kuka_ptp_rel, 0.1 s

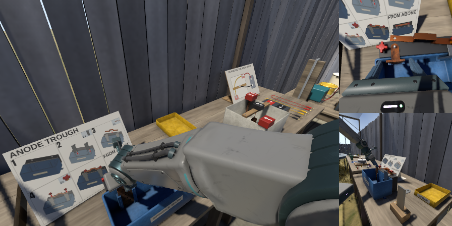R joints -15 -2 39 130 -18 22 30, 340 336 175, 41 33 -85, 63 -78 0, 74. Torso joints 432. Base. Camera 11 156 657, 84 6 -53, 7 -100 0

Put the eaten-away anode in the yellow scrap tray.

PTP_REL {A1 -0.73, A2 1.87, A3 -0.22, A4 0.09, A5 -5.46, A6 -0.80, A7 5.21}
